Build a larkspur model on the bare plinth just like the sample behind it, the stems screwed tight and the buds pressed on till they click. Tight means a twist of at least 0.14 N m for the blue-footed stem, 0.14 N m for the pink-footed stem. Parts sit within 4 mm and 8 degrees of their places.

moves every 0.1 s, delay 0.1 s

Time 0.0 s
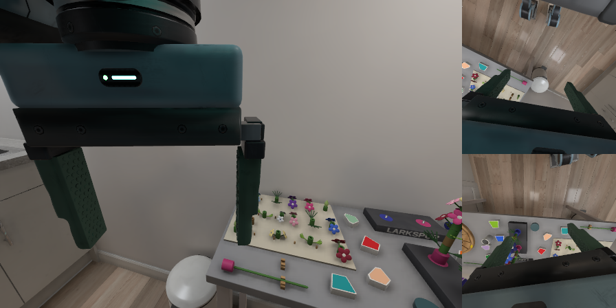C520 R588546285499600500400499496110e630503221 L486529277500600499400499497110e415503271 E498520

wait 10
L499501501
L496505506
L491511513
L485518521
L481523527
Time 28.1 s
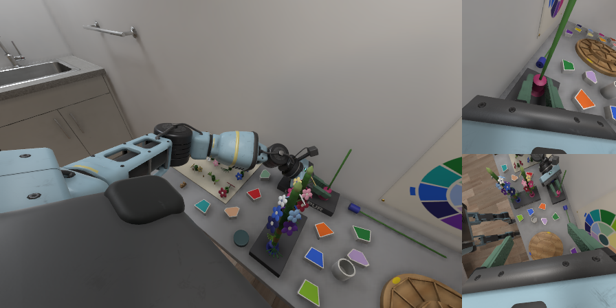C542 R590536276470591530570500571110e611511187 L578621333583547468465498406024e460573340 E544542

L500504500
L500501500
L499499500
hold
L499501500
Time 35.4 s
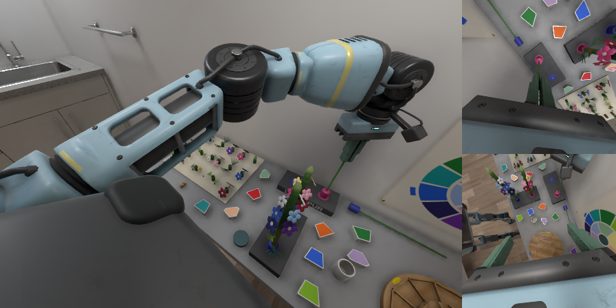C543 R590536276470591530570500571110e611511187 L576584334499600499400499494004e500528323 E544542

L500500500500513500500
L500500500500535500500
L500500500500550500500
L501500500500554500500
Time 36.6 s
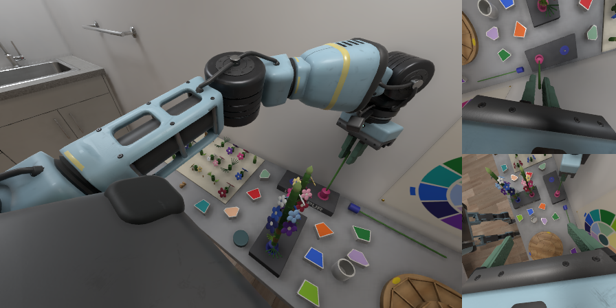C543 R590536276470591530570500571110e611511187 L576584334499600500456500590014e500530324 E544542

L500500500500450500500e501493498
L501500500500445500500
L500499500500445500500
L500500500500445500500
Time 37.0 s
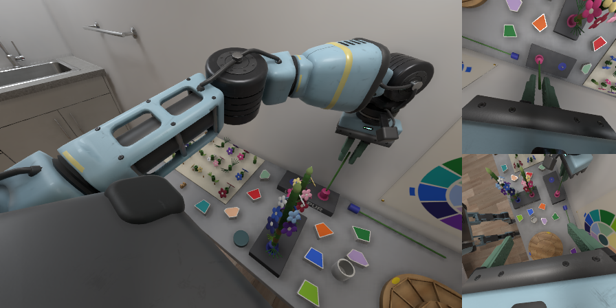C542 R590537276470591530570500571110e611511187 L576585335499600500409499542014e501529323 E544542

L500500501500457500500
L500500500500479500500
hold
hold
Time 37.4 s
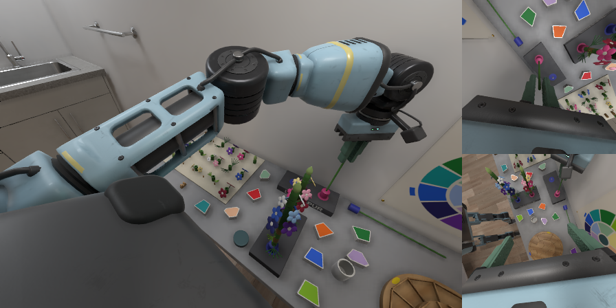C543 R590537276470591530570500571110e611511187 L576585335498600499400498494014e501528323 E544542

L500500500500500500486
hold
hold
hold
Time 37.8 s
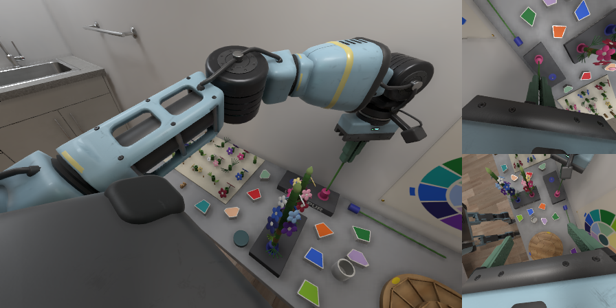C543 R590537276470591530570500571110e611511187 L576585335498600500400498494004e501528323 E544542

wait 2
L500500500500523500500
L500500500500546500500
L500500500500555500500
L501500500500555500500
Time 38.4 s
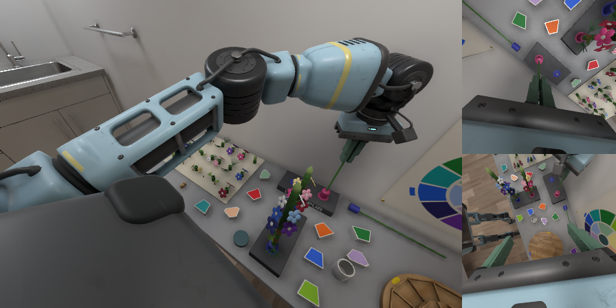C543 R590537276470591530570500571110e611511187 L576585335499600500407499537004e500529324 E544542

L501500500500555500500
L501501500500552500510
L501500500500533500500
hold
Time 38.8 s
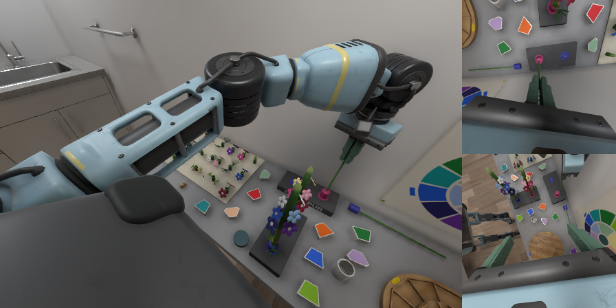C543 R590537276470591530570500571110e611511187 L576585335499600500458500591011e500531324 E544542

L500500500
L499500500500496500500
L499500500500477500500
L500500500500456500500
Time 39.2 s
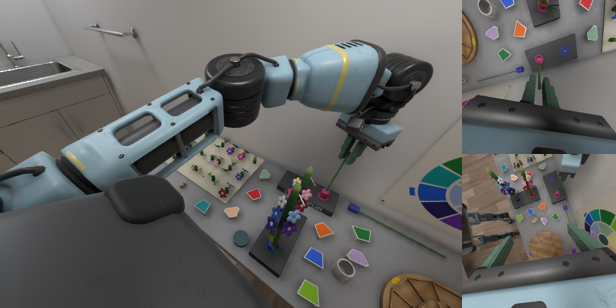C543 R590537276470591530570500571110e611511187 L576585335499600500457500590014e500531324 E544542

L501500500500446500500e500495498
L500500500500445500500
L500500500500445500500
L500500500500449500500
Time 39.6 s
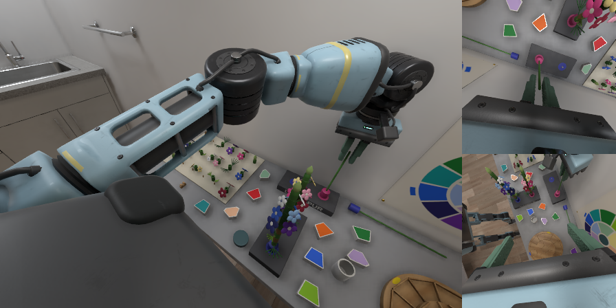C543 R590536276470591530570500571110e611511187 L576584334499600500405499533014e500528323 E544542

L500501500500467500500
L500500500
hold
L500500500500500500486
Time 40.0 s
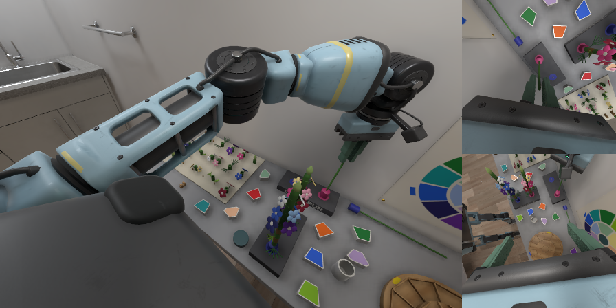C543 R590536276470591530570500571110e611511187 L576584334499600500400499494014e500528323 E544542

hold
L500500500
hold
L500500500500504500500
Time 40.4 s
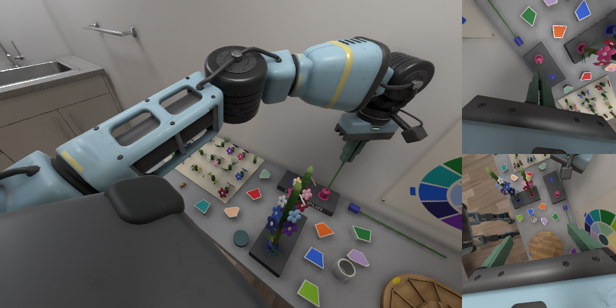C543 R590536276470591530570500571110e611511187 L576584334498600500400498493004e500528323 E544542

L500500500500523500500
L500500500500544500500
L500500500500554500500
L501500500500555500500e501501500
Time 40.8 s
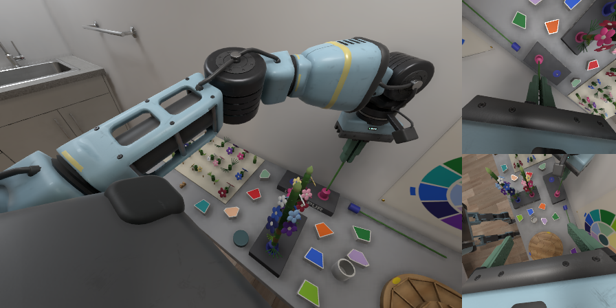C543 R590536276470591530570500571110e611511187 L576584334499600500407499537004e500529324 E544542

L501500500500555500500
L500500500500552500510
L500500500500533500500
L500500500500512501500
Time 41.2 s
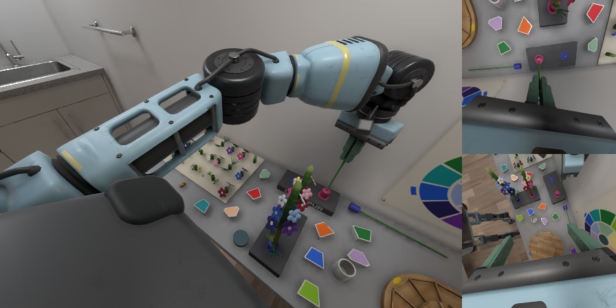C543 R590536276470591530570500571110e611511187 L576584334499600500459500591014e500529324 E544542

hold
L501500500500496500500
L500501500500476500500
L500501500500456500500
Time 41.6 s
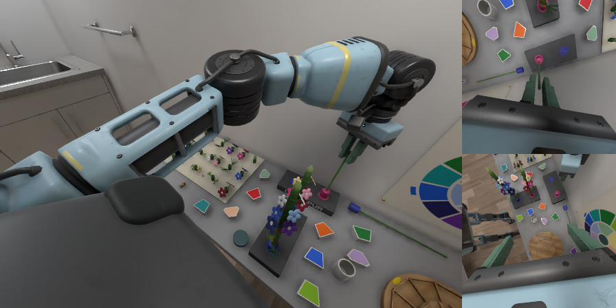C543 R590536276470591530570500571110e611511187 L576584334499600500457500590014e500530323 E544542

L500500500500447500500
L500499500500444500500e498495499
L500499500500444500500
L500500500500448500500
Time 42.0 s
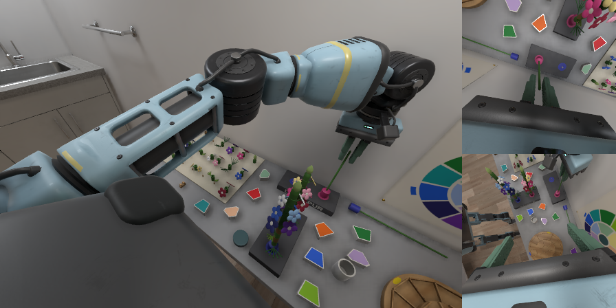C543 R590536276470591530570500571110e611511187 L576584334498600499405499533014e500528323 E544542

L500501500500468500500
L500500501501489500500
hold
L500500500500500500486
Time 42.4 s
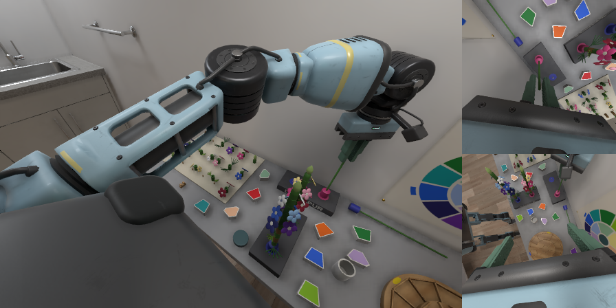C543 R590536276470591530570500571110e611511187 L576584334498600500400498494014e500528323 E544542

hold
hold
hold
L500500500500504500500
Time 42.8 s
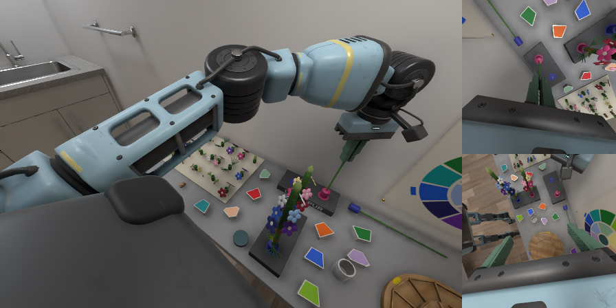C543 R590536276470591530570500571110e611511187 L576584334498600500400498494004e500528323 E544542

L500500500500523500500
L500500500500544500500
L500500500500554500500
L500500500500555500500e502499500
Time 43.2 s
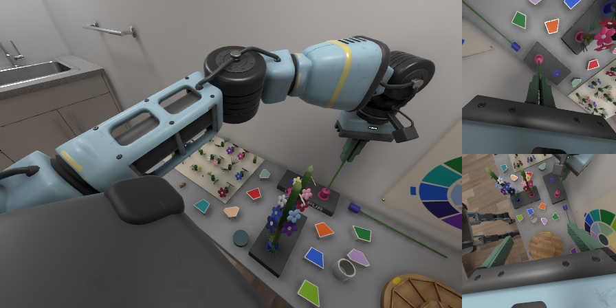C543 R590536276470591530570500571110e611511187 L576584334499600500407499537004e500529324 E544542

L500500500500555500500
L500500500500552501510
L500500500500533501500
hold
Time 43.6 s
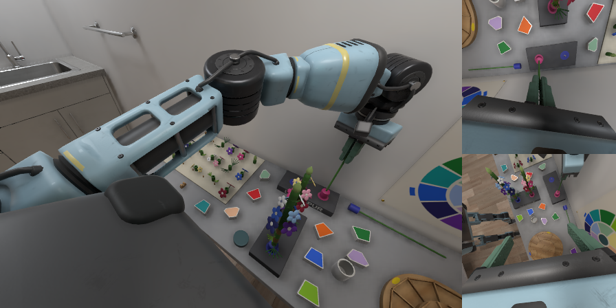C543 R590537276470591530570500571110e611511187 L576585335499600500459500591013e500530324 E544542

hold
L500500500500496500500
L500500500500477500500
L500500500500456500500
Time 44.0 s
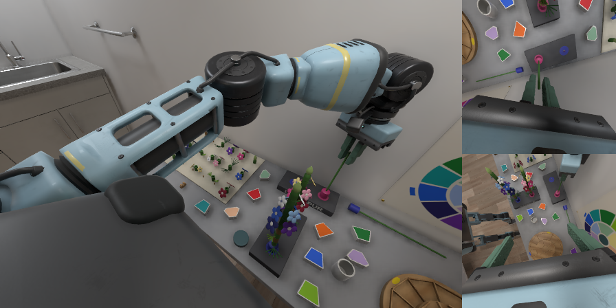C543 R590537276470591530570500571110e611511187 L576585335499600500460500592014e500530324 E544542

L500500500500446500500
L500500500500445500500
L500500500500445500500
L500500500500448499500
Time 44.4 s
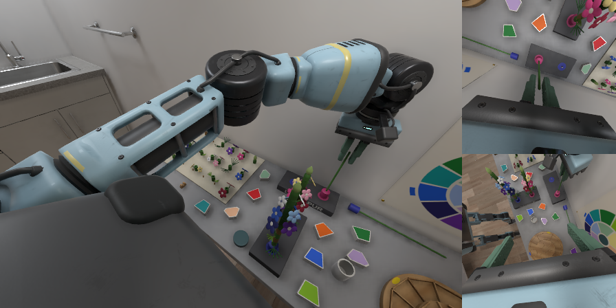C543 R590537276470591530570500571110e611511187 L576585335498600500409499542014e501530323 E544542

L500500500500467499500
L500500500500488500500
hold
L500500500500501500486
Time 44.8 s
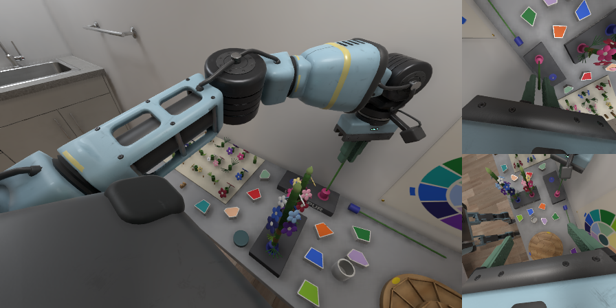C543 R590537276470591530570500571110e611511187 L576585335499600500400499493014e501529323 E544542

L500500500
hold
hold
L500500500500504500500
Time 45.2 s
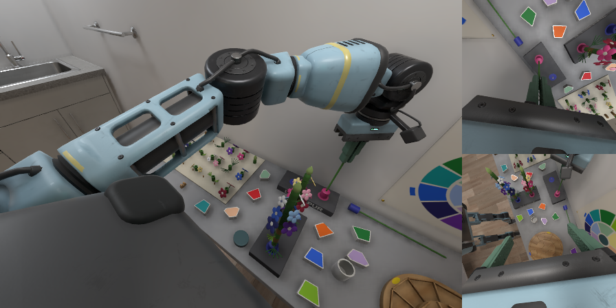C543 R590537276470591530570500571110e611511187 L576585335499600500400499494004e500529323 E544542

L500500500500523500500
L500500500500543500500e501499500
L500500500500553500500
L501500500500555500500
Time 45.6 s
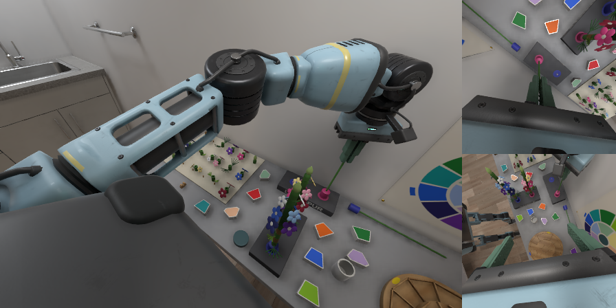C543 R590536276470591530570500571110e611511187 L576584334499600500407499537004e500529323 E544542

L500500500500555500500
L500500500500552500510
L500500500500533500500
L500500500500512500500
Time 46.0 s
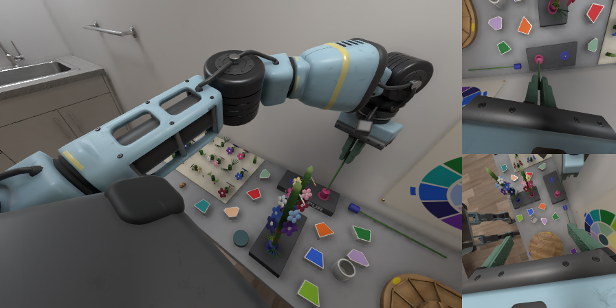C543 R590536276470591530570500571110e611511187 L576584335499600499459500591014e500530324 E544542

hold
L500501500500496500500
L500501500500476500500
L500500500500456500500
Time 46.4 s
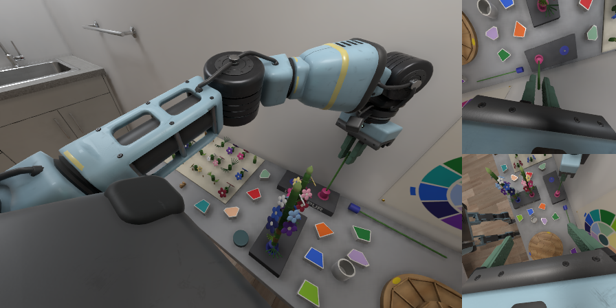C543 R590536276470591530570500571110e611511187 L576584335499600500461500592014e500530324 E544542

L500499499500447500500
L500500499500445500500e502494498
L500500500500445500500
L501499501500448500500
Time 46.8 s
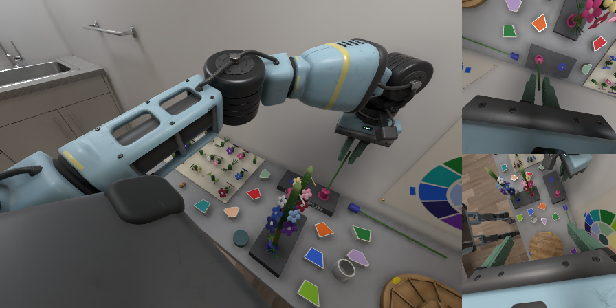C543 R590537276470591530570500571110e611511187 L576585334499600500406499533014e500529323 E544542

L500501500500467500500
hold
hold
L500500500500500500486
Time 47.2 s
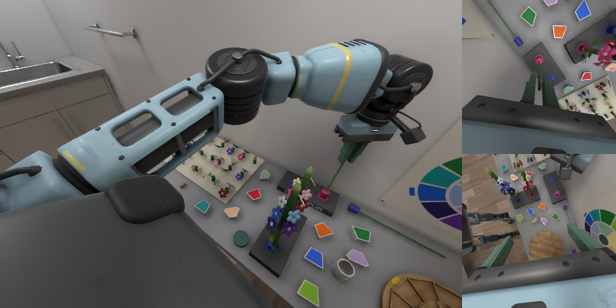C543 R590537276470591530570500571110e611511187 L576585335499600500400499494014e500529323 E544542

hold
hold
hold
L500500500500504500500
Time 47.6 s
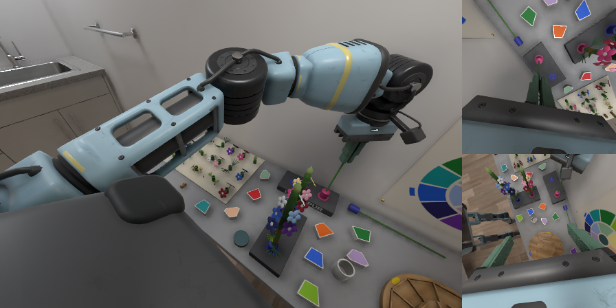C543 R590537276470591530570500571110e611511187 L576585335499600500400498493004e501529323 E544542

L500500500500523500500
L500500500500544500500
L500500500500554500500
L501500500500555500500
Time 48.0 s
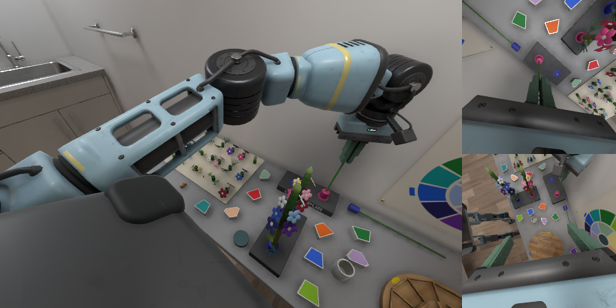C543 R590537276470591530570500571110e611511187 L576585335499600500404499527004e500529324 E544542

L501500500500555500500
L500500500500552501510
L500500500500533501500
hold
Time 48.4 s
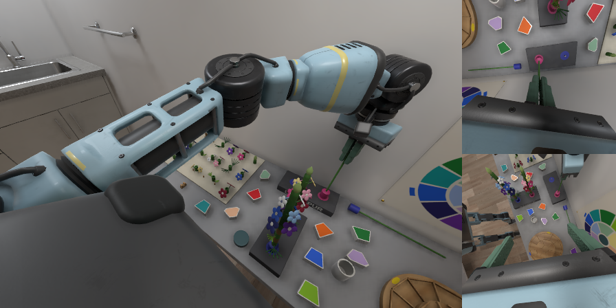C543 R590537276470591530570500571110e611511187 L576585335499600500459500591012e500531324 E544542

hold
L500500500500496500500
L500500500500477500500
L500500500500456500500e500495499
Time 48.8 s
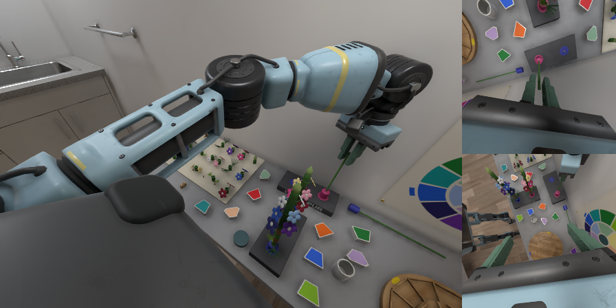C543 R590537276470591530570500571110e611511187 L576585335498600500457500590014e501531324 E544542

L500500500500447499500
L500500500500445500500
L500499501500444500500
L500501500500448500500
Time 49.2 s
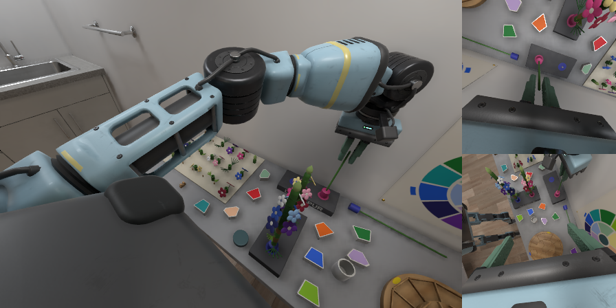C543 R590536276470591530570500571110e611511187 L576584334498600500406499533014e500529323 E544542

L500500500500468500500
L500500500500488500500
hold
L500500500500500500486
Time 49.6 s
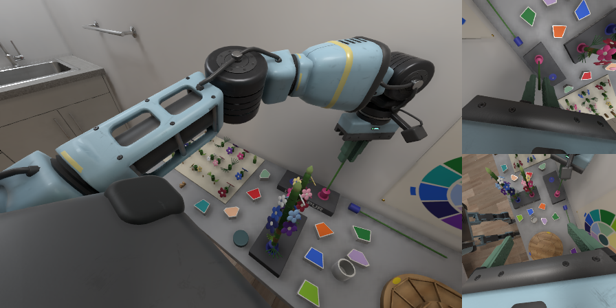C543 R590536276470591530570500571110e611511187 L576584334498600500400498493014e500528323 E544542

hold
hold
hold
hold
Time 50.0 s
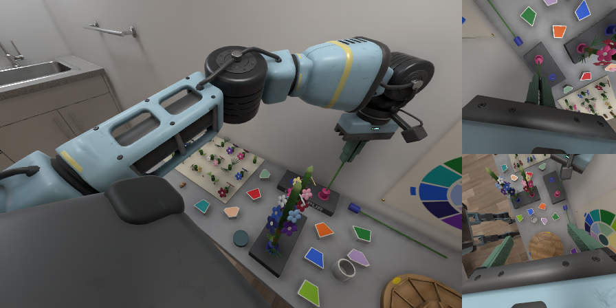C543 R590536276470591530570500571110e611511187 L576584334498600500400498493004e500528323 E544542

hold
L500500500500524500500
L500500500500547500500
L500500500500555500500
L500500500500555500500e501499500
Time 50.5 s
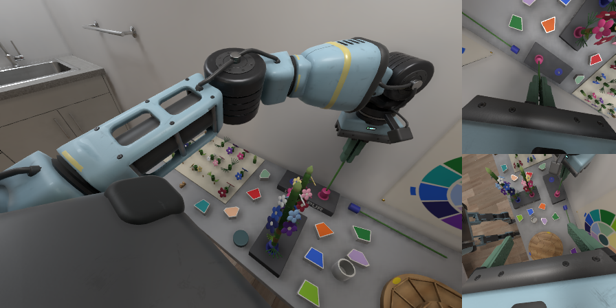C543 R590536276470591530570500571110e611511187 L576584334499600500411499546004e500529324 E544542

L500500500500555500500
L500500500500552500510
L500500500500532500500
L500501500500511501500
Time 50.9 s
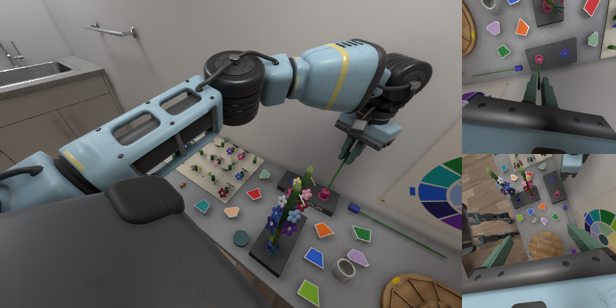C543 R590537276470591530570500571110e611511187 L576585335499600500461500592014e500530324 E544542

hold
L500500500500496500500
L500500500500477500500
L500500500500456500500
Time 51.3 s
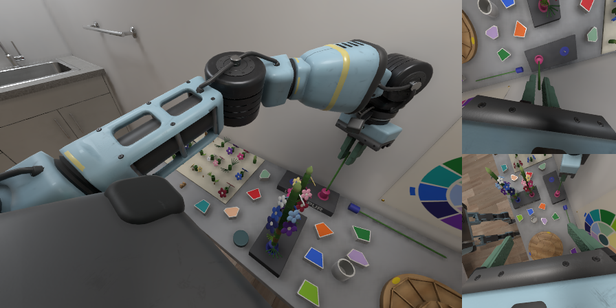C543 R590537276470591530570500571110e611511187 L576585335498600499450500586014e500530324 E544542

L500500500500447500500
L500499500500445500500
L500500500500444500500
L500500500501448500500
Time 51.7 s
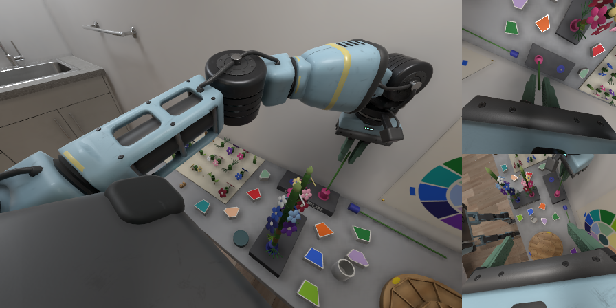C543 R590537276470591530570500571110e611511187 L576585334498600499403499523014e501529323 E544542

L500500500501468500500
L500499500500489499500
L500500500
L500500500500500500486
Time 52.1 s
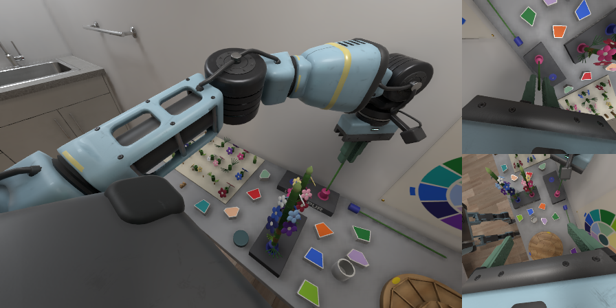C543 R590537276470591530570500571110e611511187 L576585335499600500400499494014e500529324 E544542

hold
hold
hold
L500500500500504500500
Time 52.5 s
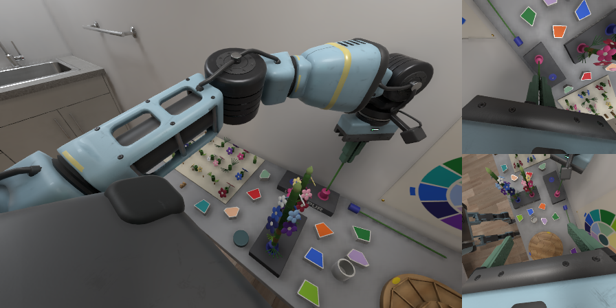C543 R590537276470591530570500571110e611511187 L576585334499600500400499494004e500529323 E544542

L500500500500523500500
L500500500500544500500e500498500
L501500500500554500500
L501500500500555500500
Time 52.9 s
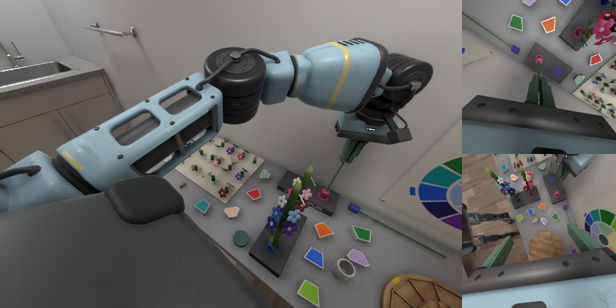C543 R590537276470591530570500571110e611511187 L576585334499600500412499547004e500529323 E544542

L500500500500555500500
L500500500500552500510
L501500500500532500500
L500500500500511501500
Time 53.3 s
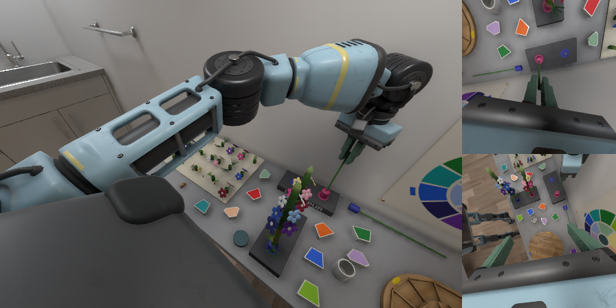C543 R590536276470591530570500571110e611511187 L576585334499600500461500592014e500530324 E544542

L500501500
L500501500500496500500
L500500500500477500500
L500500500500456500500
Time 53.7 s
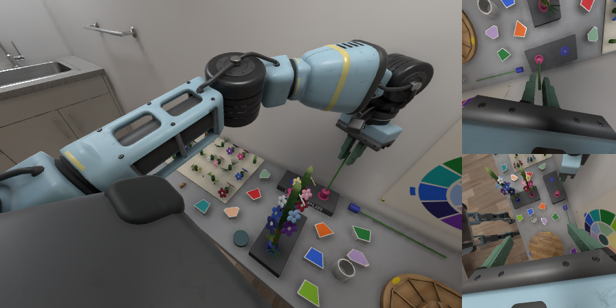C543 R590536276470591530570500571110e611511187 L576585334499600500456500590014e500530324 E544542

L500500500500447500500
L500500500500445500500
L500500500500444500500e499495499
L500500500500448500500
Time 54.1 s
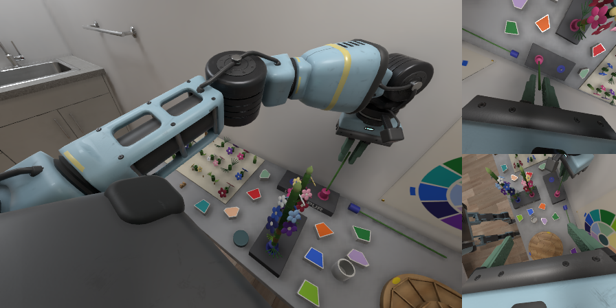C542 R590536276470591530570500571110e611511187 L576585334498600499403498522014e501529323 E544542

L500499500501468500500
hold
L500500500500498499500
L500500501500500499486
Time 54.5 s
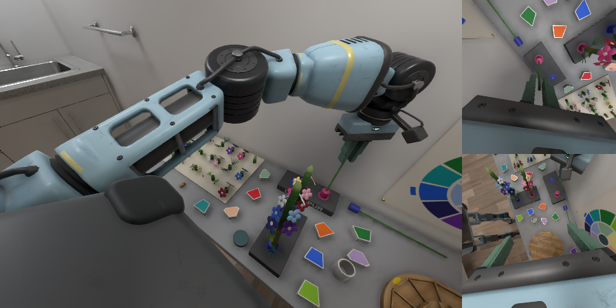C542 R590536276470591530570500571110e611511187 L576584334499600500400499493014e500528323 E544542

hold
L500500500
hold
L500500500500504500500
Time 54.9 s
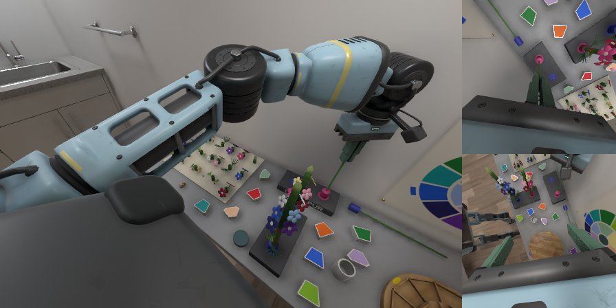C543 R590536276470591530570500571110e611511187 L576584334499600500400499494004e500528323 E544542

L500500500500523500500
L500500500500544500500
L500500500500554501500
L500500500500555501500
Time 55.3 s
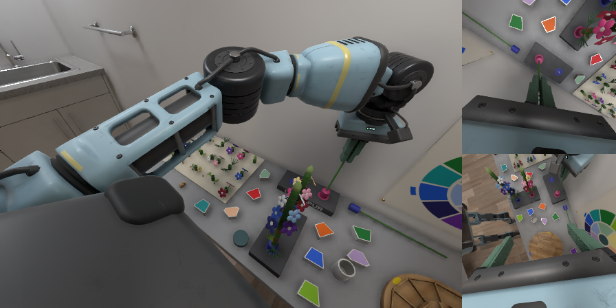C543 R590536276470591530570500571110e611511187 L576584334499600500411499546004e500529324 E544542

L500500500500555500500
L500500500500552500510
L500500500500533501500
hold
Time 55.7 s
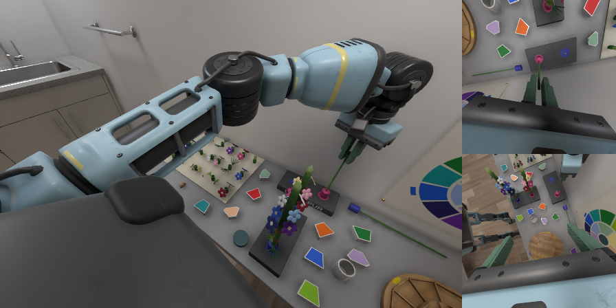C543 R590536276470591530570500571110e611511187 L576584335499600500461500592014e500530324 E544542

hold
L500501500500496500500
L500501500500477500500e500497499
L500500500500456500500
